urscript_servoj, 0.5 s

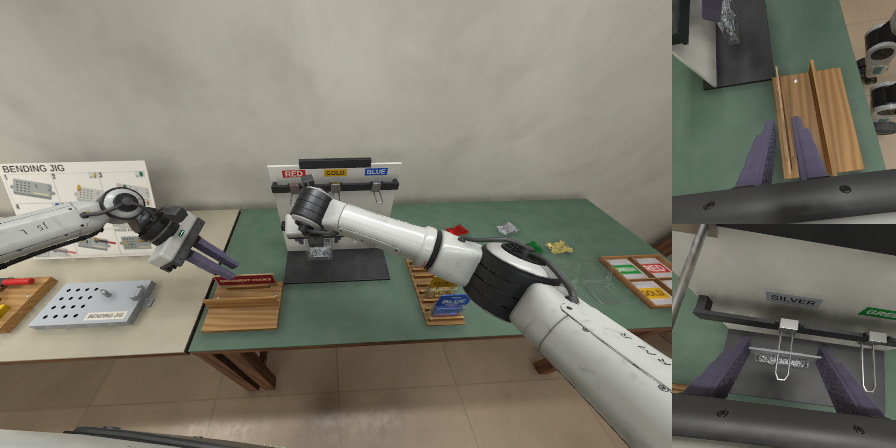R joints 67 -4 -80 72 -142 80 65, 566 108 881, 49 9 -87, 17 -99 -1, 87. L joints 65 73 -82 93 -67 62 -72, 448 322 863, 8 -51 -86, -99 -16 0, 22. Torso joints 386. Base. Head 7 45. Camera 151 10 1358, 71 8 -70, 12 -99 0
servoj([1.1776, -0.0781, -1.3972, 1.2481, -2.4780, 1.3934, 1.1407]) # right
rq_move(82) # right
servoj([1.1400, 1.2799, -1.4355, 1.6171, -1.1727, 1.0790, -1.2652]) # left
rq_move(212) # left
set_torso([0.386])
set_base([0.000, 0.000, 0.0000])
set_head([0.1168, 0.7785])

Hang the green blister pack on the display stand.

servoj([1.1791, -0.0572, -1.3961, 1.3217, -2.4785, 1.4367, 1.1722]) # right
rq_move(70) # right
servoj([1.1402, 1.2807, -1.4355, 1.6188, -1.1732, 1.0787, -1.2642]) # left
set_base([0.000, 0.000, 0.0003])
